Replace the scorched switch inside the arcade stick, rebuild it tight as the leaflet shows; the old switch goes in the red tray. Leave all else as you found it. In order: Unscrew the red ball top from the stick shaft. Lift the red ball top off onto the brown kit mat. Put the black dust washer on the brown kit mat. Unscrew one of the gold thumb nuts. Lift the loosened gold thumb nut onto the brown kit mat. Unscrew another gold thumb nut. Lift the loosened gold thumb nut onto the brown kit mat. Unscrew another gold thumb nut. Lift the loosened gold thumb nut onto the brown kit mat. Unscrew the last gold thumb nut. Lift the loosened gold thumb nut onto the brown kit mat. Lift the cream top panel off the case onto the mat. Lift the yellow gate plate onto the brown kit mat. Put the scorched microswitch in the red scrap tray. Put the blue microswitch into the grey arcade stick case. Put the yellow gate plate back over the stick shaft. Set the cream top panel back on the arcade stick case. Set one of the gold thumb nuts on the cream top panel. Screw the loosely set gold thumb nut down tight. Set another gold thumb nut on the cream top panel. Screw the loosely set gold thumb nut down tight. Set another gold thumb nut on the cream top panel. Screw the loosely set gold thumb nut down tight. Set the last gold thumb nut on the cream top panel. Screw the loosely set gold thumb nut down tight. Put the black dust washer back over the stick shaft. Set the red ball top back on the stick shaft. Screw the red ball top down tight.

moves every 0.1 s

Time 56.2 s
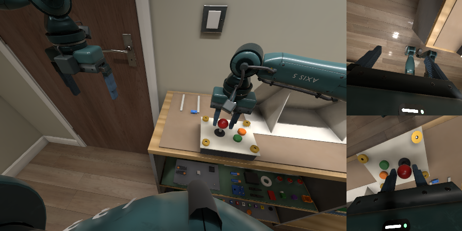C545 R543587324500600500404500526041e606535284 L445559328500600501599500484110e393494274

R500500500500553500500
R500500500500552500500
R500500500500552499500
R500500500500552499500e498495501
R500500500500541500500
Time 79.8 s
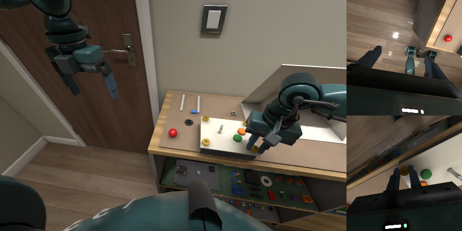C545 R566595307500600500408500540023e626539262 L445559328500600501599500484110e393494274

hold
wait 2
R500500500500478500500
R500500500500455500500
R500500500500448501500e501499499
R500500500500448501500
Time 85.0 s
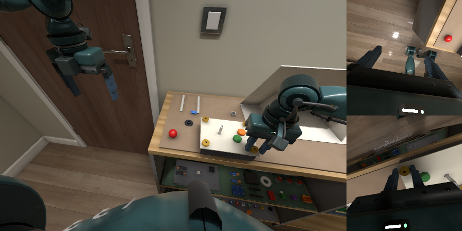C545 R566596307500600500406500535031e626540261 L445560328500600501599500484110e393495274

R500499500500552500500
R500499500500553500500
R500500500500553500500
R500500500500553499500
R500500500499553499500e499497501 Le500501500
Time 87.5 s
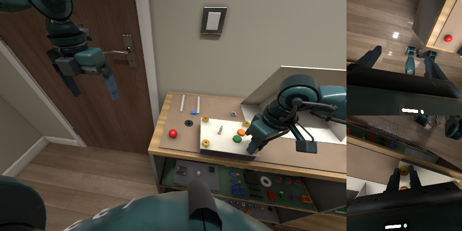C545 R566596307500600500408500460024e626540262 L445560328500600501599500484110e393495274

R500500500500447501500e500499499
R500500500500448501500
R500500500500448500500
R500500500500447500500
R500500500500447501500
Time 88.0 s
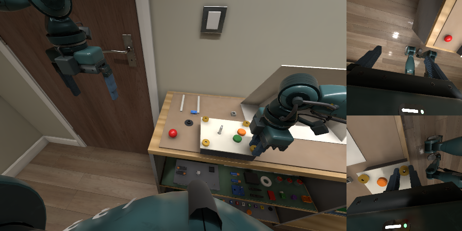C545 R566596307500600500485500401024e626540262 L445560328500600501599500484110e393495274

R500500500500447501500e500498499
R500500500500447500500
R500500500500447500500
R500500500500447501500
R500500500500448501500e501499499
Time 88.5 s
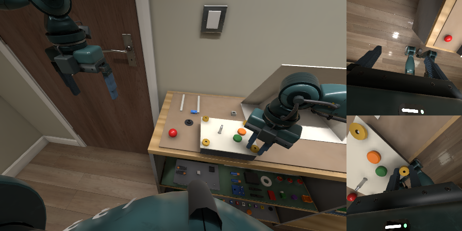C545 R566595307500600500576500435024e626540262 L445559328500600501599500484110e393495274

R500500500500448500500
R500500500500447500500
R500500500500447501500
R500500500500447501500
R500500500500459501500e500498499 Le500500499
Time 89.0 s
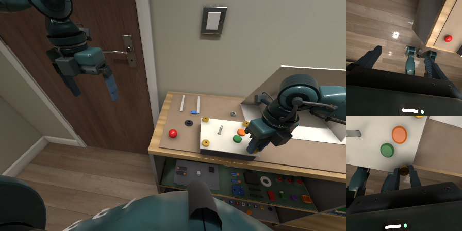C545 R566596307500600500593500536024e626541262 L445560328500600501599500484110e393495274

R500500500500481500500
hold
hold
R500500500500500500515
R500500500500500500508
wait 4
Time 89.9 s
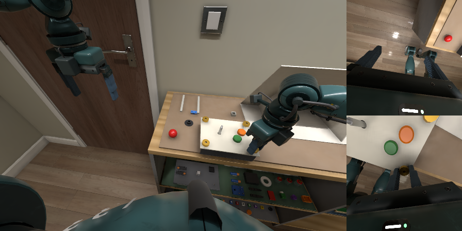C545 R566596307500600500589500545025e626540262 L445560328500600501599500484110e393495274

hold
hold
R500500500500504500500
R500500500500522500500
R500500500500542500500
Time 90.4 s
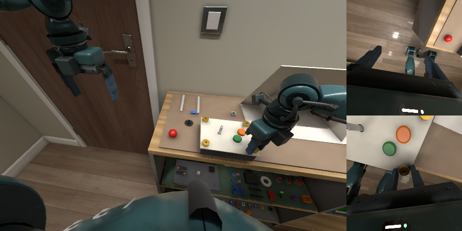C545 R566596307500600500595500531032e626540262 L445560328500600501599500484110e393495274

R500500500500551500500
R500500500500552500500e500498500 Le500501500
R500500500500553499500
R500500500500553499500
R500500500500552500500
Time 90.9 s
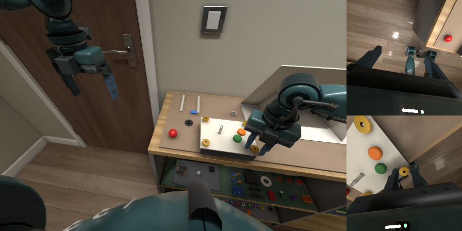C545 R566596307500600500578500437032e626540262 L445560328500600501599500484110e393495274

R500500500500553500500e500498499 Le500501500
R500500500500553500500
R500500501500552500500
R500500500500552500500
R500500500500553499500
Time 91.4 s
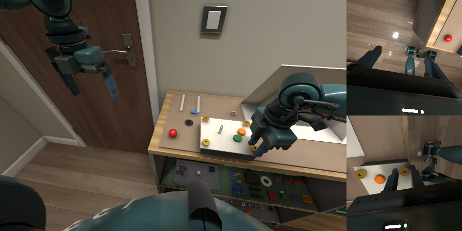C545 R566595307500600500499500400032e626540261 L445559328500600501599500484110e393495274

R500500500500553499500e500497500
R500500500500553500500
R500500500500553500500
R500500500500552500500
R500500500500552500500e500499500
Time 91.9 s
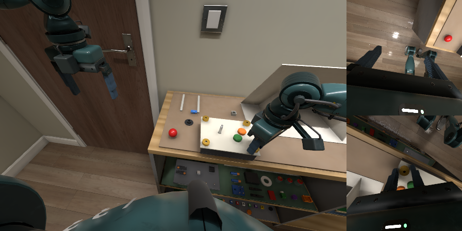C545 R566595307500600500410500457032e626539261 L445559328500600501599500484110e393495274

R500500500500552499500
R500501500500553499500
R500501500500553500500e499499500
R500499500500552500500
R500499500500552500500
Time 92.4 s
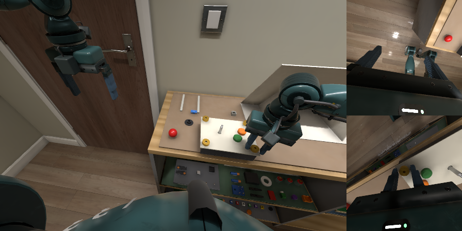C545 R566595307500600500415500553032e626539261 L445559328500600501599500484110e393495274

R500500500500553500500
R500500500499553500500e500497500
R500500500499553500500
R500500500500549499500
R500500499500530499500
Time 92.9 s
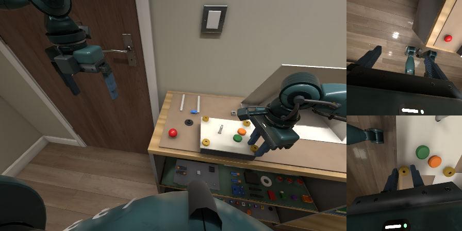C545 R566595307500600500489500599032e626538261 L445559328500600501599500484110e393495274

R500500500500510500500
hold
R500500500500500500488
hold
hold
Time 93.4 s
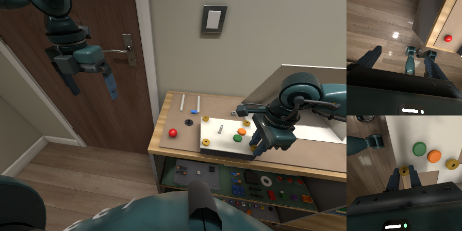C545 R566595307500600500507500600024e626539261 L445559328500600501599500484110e393495274

hold
R500500500500496500500
R500500500500477500494
R500500500500458500500
R500500500500449501500e499497500
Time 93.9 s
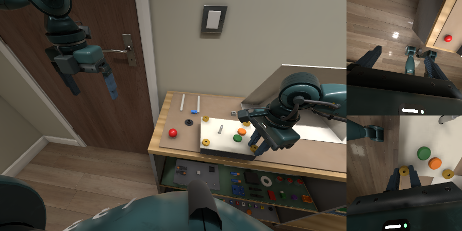C545 R566595307500600500483500598024e626539261 L445559328500600501599500484110e393495274

R500500500500447501500 Le501499500
R500500500500448500500
R500500500500448500500
R500500500500447501500
R500500500500447501500
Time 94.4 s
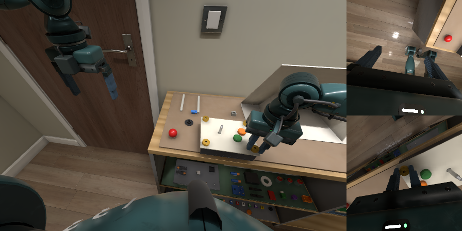C545 R566595307500600500404500529024e626538262 L445559328500600501599500484110e393494274

R500500500500447500500
R500500500501447500500
R500500500500448501500
R500500500500448501500
R500500500500447501500e501499499
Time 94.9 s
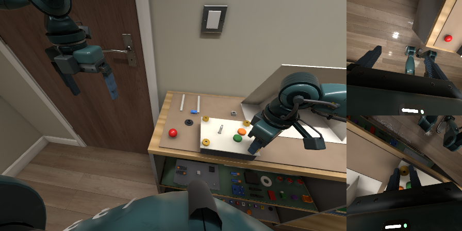C545 R566595307500600500424500435024e626539262 L445559328500600501599500484110e393494274

R500500500500447501500
R500500500500447500500
R500500500500447500500
R500500500500448501500
R500500500500448501500e500498499 Le500500499
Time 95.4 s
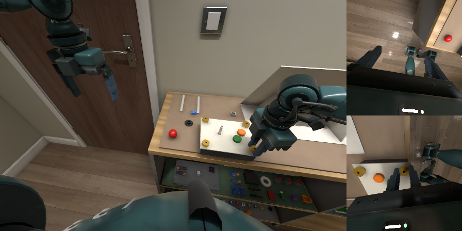C545 R566596307500600500515500401024e626541261 L445560328500600501599500484110e393495274

R500500500500447500500
R500500500500447500500
R500500500500447501500
R500500500500447501500
R500500500500448500500e500498500 Le500501500
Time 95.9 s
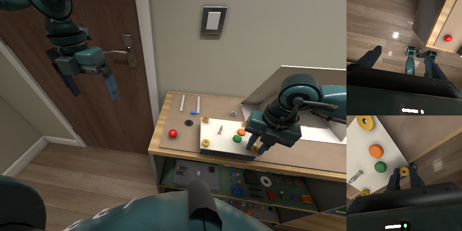C545 R566596307500600500592500460024e626541261 L445560328500600501599500484110e393494274

R500500500500448500500
R500500500500447500500
R500500500500451500500
R500500500500470501500
R500500500500489501500
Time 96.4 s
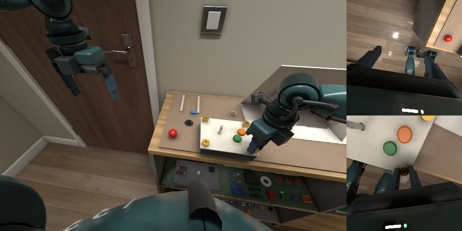C545 R566596307500600500591500541024e626541262 L445560328500600501599500484110e393494274

hold
hold
R500500500500500500514
R500500500500500500508
hold
